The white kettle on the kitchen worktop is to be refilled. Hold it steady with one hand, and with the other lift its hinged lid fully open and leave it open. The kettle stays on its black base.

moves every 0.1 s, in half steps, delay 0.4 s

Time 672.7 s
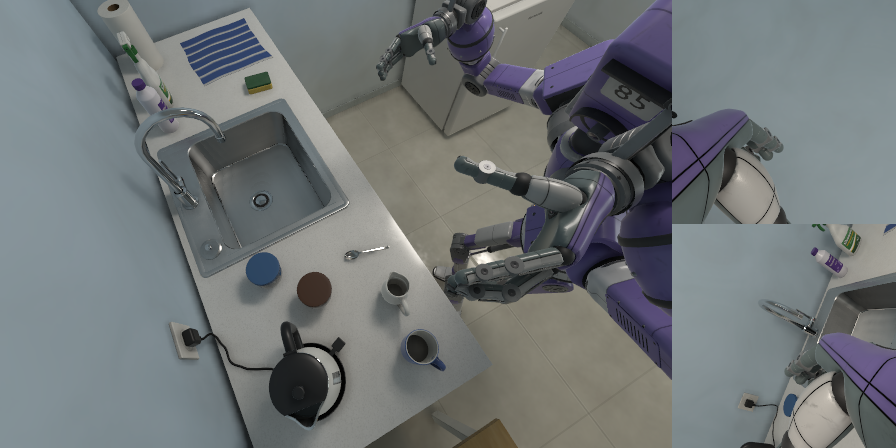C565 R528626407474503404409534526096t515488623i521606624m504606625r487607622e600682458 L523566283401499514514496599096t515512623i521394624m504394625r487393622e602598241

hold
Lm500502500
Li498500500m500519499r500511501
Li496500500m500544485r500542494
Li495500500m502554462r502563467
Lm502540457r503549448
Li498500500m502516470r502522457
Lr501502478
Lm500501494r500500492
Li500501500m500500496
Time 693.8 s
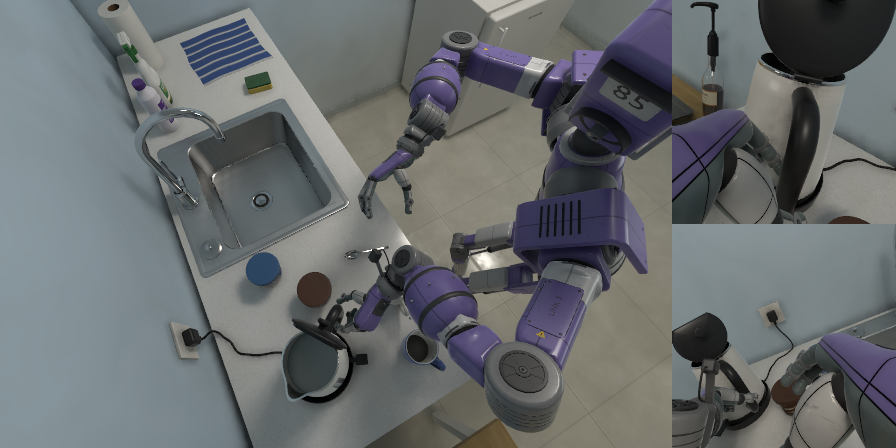C565 R518664334508557418400500491074t515502624i521592626m504591625r488592622e569651444 L488696281430571510515500599023t515480624i515427625m506456574r490460566e556627245

Lt499497500i499503500
Lt500497500i500504500
Lt500497500i500504500
Lt500496500i500504500
Li500504500
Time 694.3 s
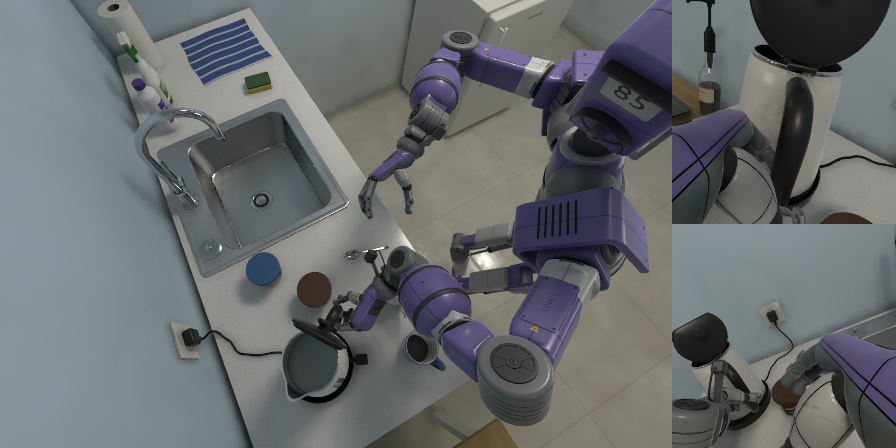C565 R518664334508557418400500490074t515502624i521592626m504591625r488592622e569651444 L487698281430571510515500599017t515476624i515431625m507456574r490460566e553626247

Lt500496500i500504500
Lt500497500i500504500
Lt500496500i501504500
Lt500501500i501504500
Li501504500
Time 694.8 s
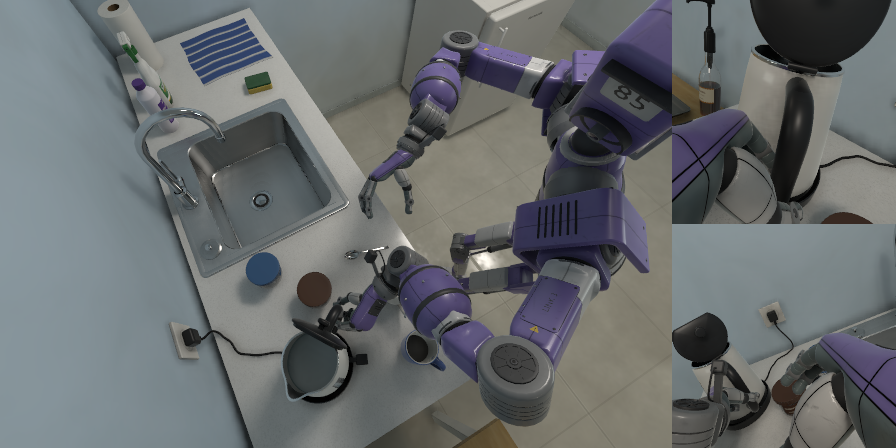C565 R518664334508557418400500490074t515502624i521592626m504591625r488592622e569651444 L487698281430571510515500599010t515471624i515436625m507456574r490460566e553626247

Li500504500
L492500498500494500500t500499500i500501500
L481500495500488500500t501486496i502513495m500500499r500500499
L469500492500484500500t502477493i504520491m500500497r500500497
L463500485500480500500t503473490i504521489m500500497
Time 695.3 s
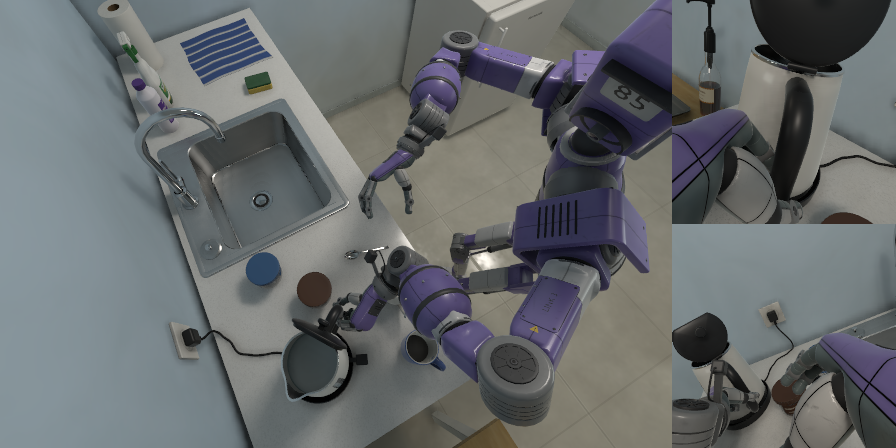C565 R518664334508557418400500490074t515502624i521592626m504591625r488592622e569651444 L487698281430571510515500599006t515470624i516442626m507456574r490460566e553626247

L466500473500484500500t503470488i505521489m500500497r500500497
L474500463500492500500t503467485i505523487m500500497r500500497
L479498460500496500500t503463481i505525484m500500497
L480498464500494500500t504460478i506527481m500500497r500500497
L480500481500490500500t504460477i506529480m500500497
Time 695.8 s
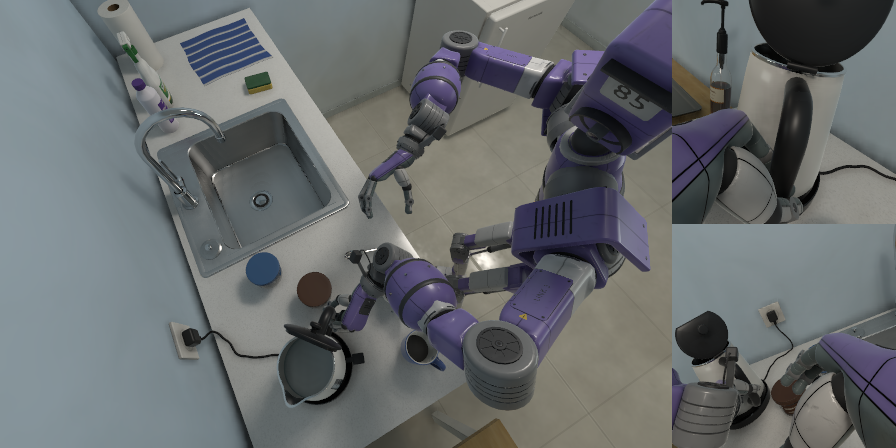C565 R518664334508557418400500491074t515502624i521592626m504591625r488592622e569651444 L480698279429571502503500600000t516467624i517451622m506456571r490460563e549625252

L483498494498488500500t504461478m500500498r500499497
L489498501498490500500t504465481i506526483m500500498
Lt504464480r500499498
Lt505463479i506528481m500501499r500499498
Lt505462479m500502499r500499499
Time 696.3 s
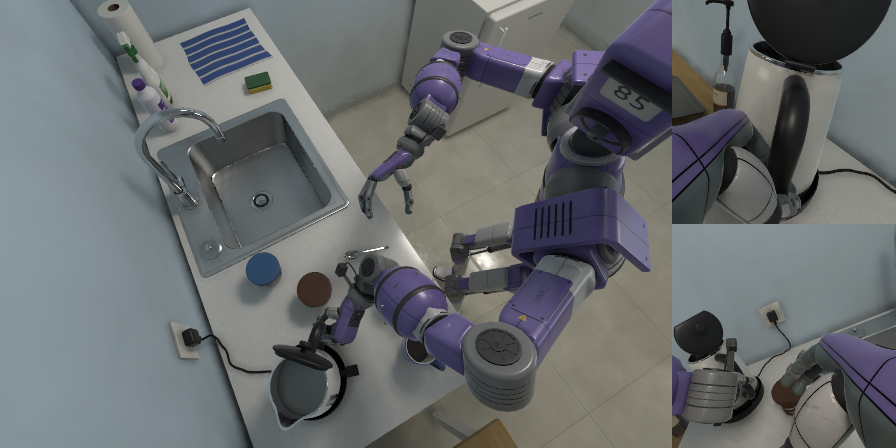C565 R518664334508557418400500490074t515502624i521592626m504591625r488592622e569651444 L475699272429571498496499600000t516463622i518453621m506454565r490459559e549626252

Lr500499499
L494498500500494500500
L487498503500486500500t505462478
L476498506500478500500i506529481
L469498507500472498500e464506547
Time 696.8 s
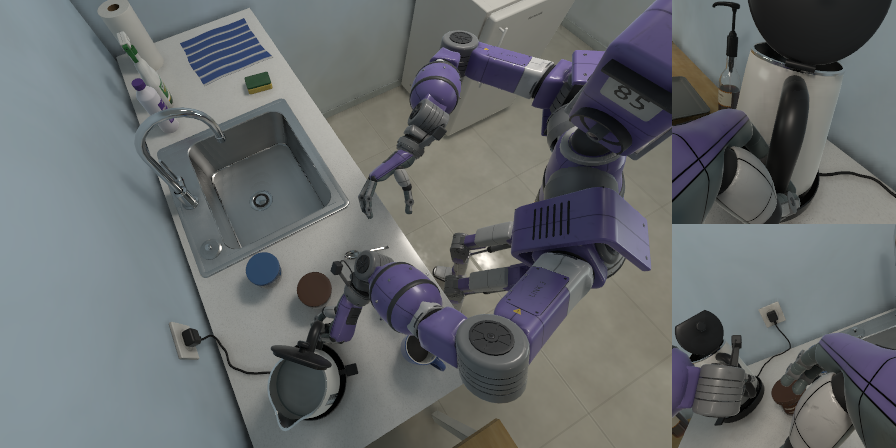C565 R518664334508557418400500490074t515502624i521592626m504591625r488592622e569651444 L474698272429570495493500600000t516463622i518453621m506454563r490458556e547625255

L466498504500470498500
L467498502499470498500i507530480
L465498500498470500500t506461478
L467498500500470500500
L474498498500474500500
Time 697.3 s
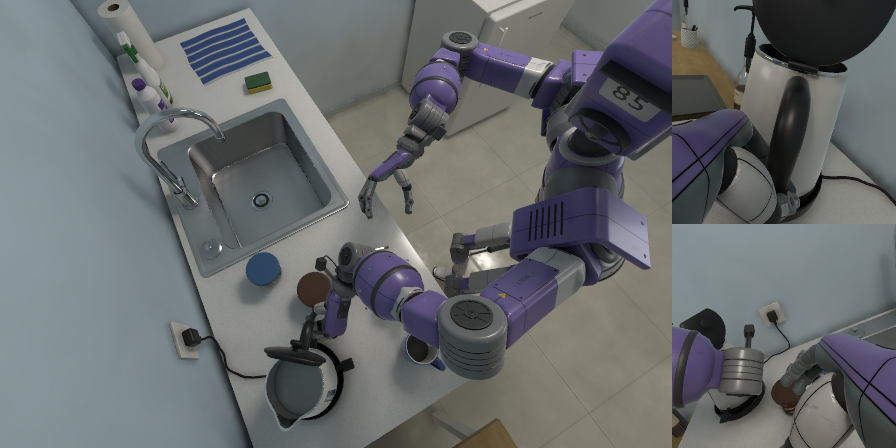C565 R518664334508557418400500491074t515502624i521592626m504591625r488592622e569651444 L469698272431571483476499597000t516463622i518453622m506454563r490457556e541625262

L482498498500482500500
L490498498500490498500t505464481i506526483
Lt504470486i504520488r500499500
Lt504468484i505523486
Lt505464481i506526483
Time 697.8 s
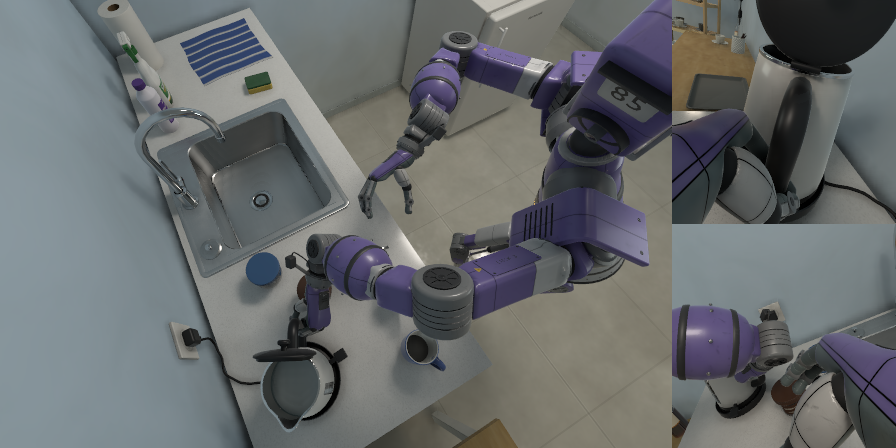C565 R518664334508557418400500491074t515502624i521592626m504591625r488592622e568651444 L461698272437570466452500588000t516463622i518453622m506454563r490457556e533629276

Lt504470486i504522487
L501498504t501490497i501508497m500500501
L500496508t500501500i500499500m500500501
Lt500501500i500499500m500499500
Lt500502500i500500499m500500499
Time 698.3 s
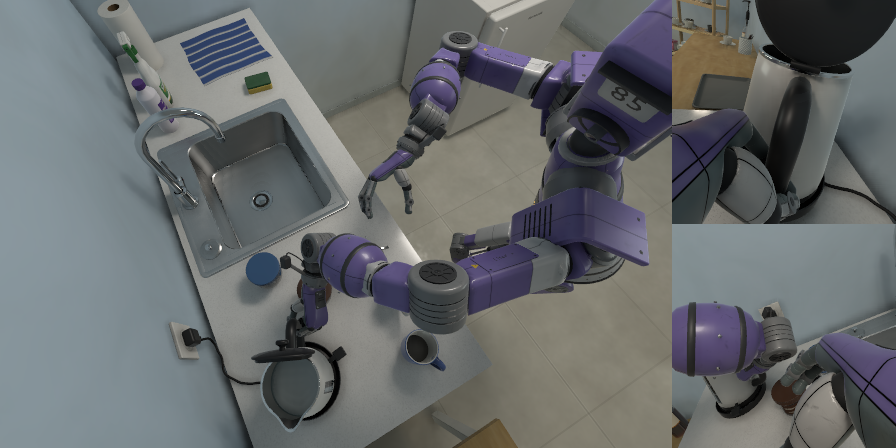C565 R518664334508557418400500490074t515502624i521592626m504591625r488592622e569651444 L460698271439571465450500587000t516463622i518453622m506454563r490456555e531630278

Lt500502500i500500499
Lt500506500i500494500m500501501r500501502
Lt500512501i499483501m500503505r500503505
L501498504t499516501i498473501m500504508r500503506
L513486507t499518501i498475501m500501507r500502506
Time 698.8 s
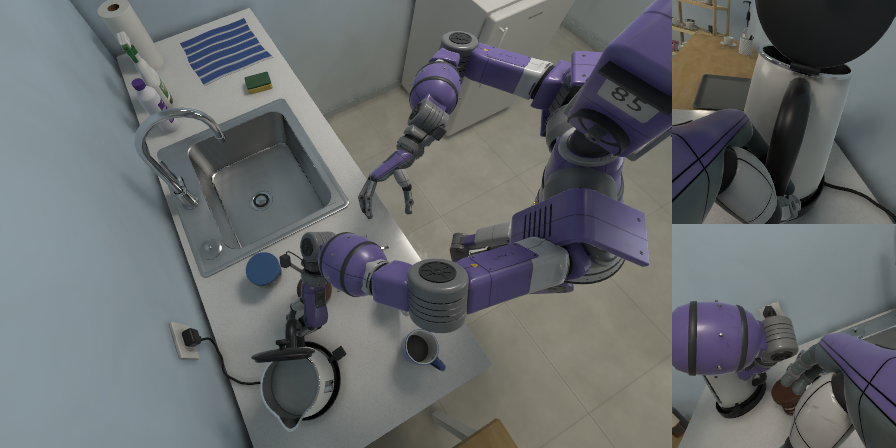C565 R518664334508557418400500490074t515502624i521592626m504591625r488592622e568651444 L460698272439571465450500586000t516465623i517449623m506454563r490456556e531630279

L526470513t500515501i499484501m500500507r500501505
L545450519t500508500m500499506r500500504
L558436525m500500503e524458469
Re502498499 L566428527t500501500e527458467
L566426525e528458472
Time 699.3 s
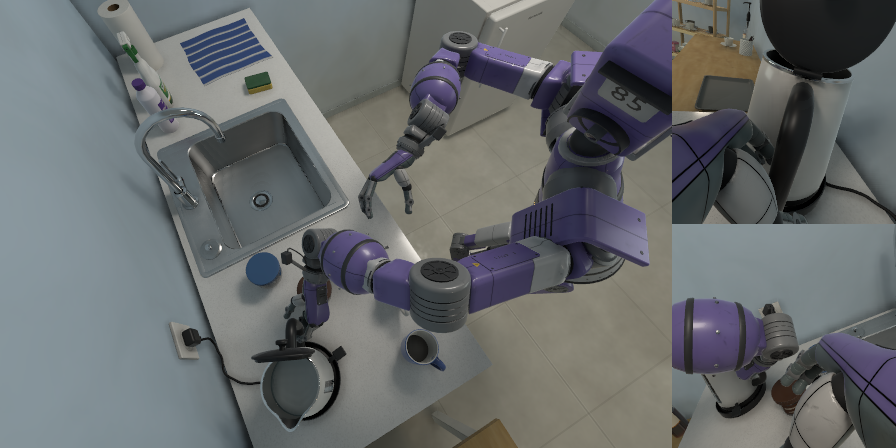C565 R518664334508557418400500490074t515502624i521592626m504591625r488592622e568651444 L461696274439571465450500587032t515485624i515420624m506457571r490460563e532629278

L566430523e527464474
L563430520e529454482
L554442515e526452494
L540456512e521460499
L521478507
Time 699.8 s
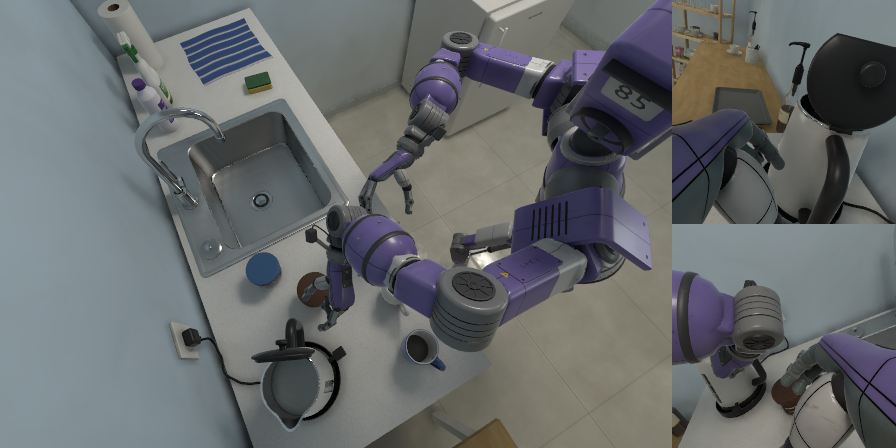C565 R518664334508557418400500490074t515502624i521592626m504591625r488592622e569651444 L477679280439571465450500587039t515491624i515416625m506457575r490460566e538618271

hold
hold
hold
hold
hold
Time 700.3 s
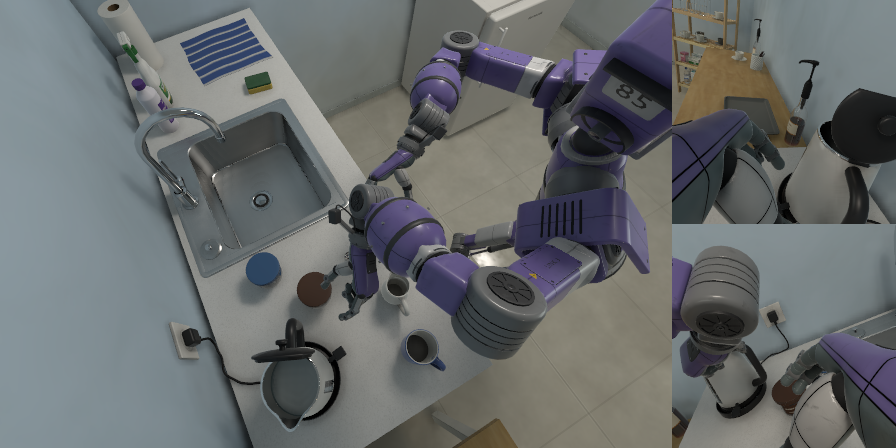C565 R518664334508557418400500490074t515502624i521592626m504591625r488592622e569651443 L487667283439571465450500587039t515491624i515416625m506457575r490460566e544609268

hold
hold
hold
hold
hold
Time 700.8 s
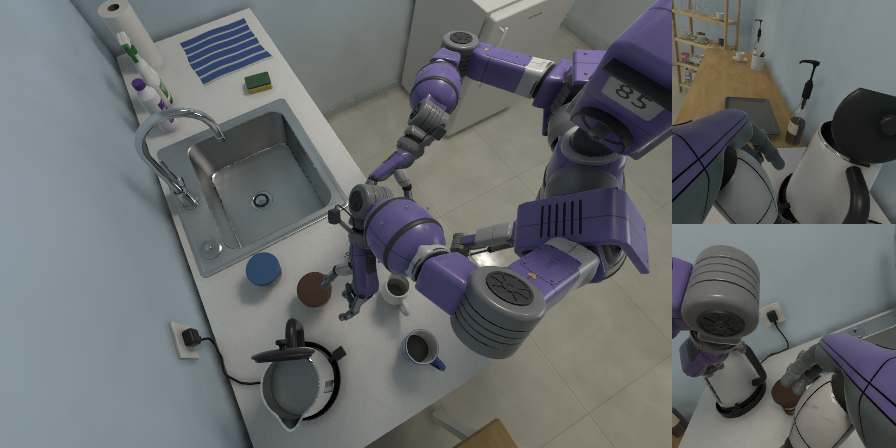C565 R518664334508557418400500490074t515502624i521592626m504591625r488592622e569651444 L487667283439571465450500587039t515491624i515416625m506457575r490460566e544609268

hold
hold
hold
hold
hold
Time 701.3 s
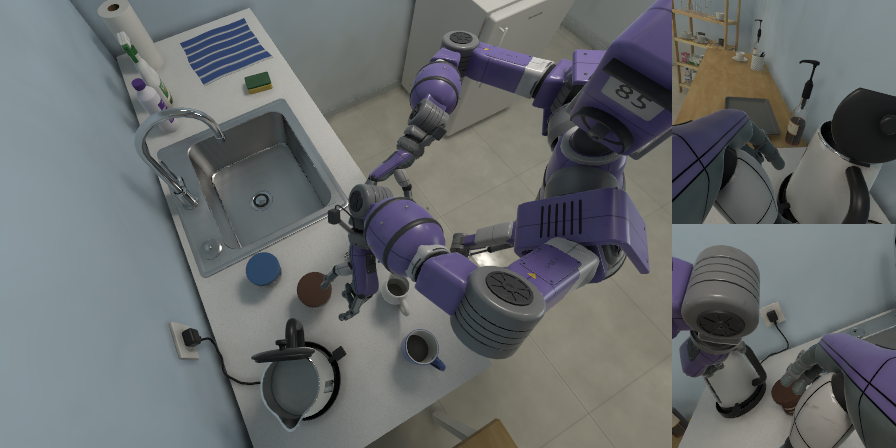C565 R518664334508557418400500490074t515502624i521592626m504591625r488592622e569651444 L487667283439571465450500587039t515491624i515416625m506457575r490460566e544609268

done
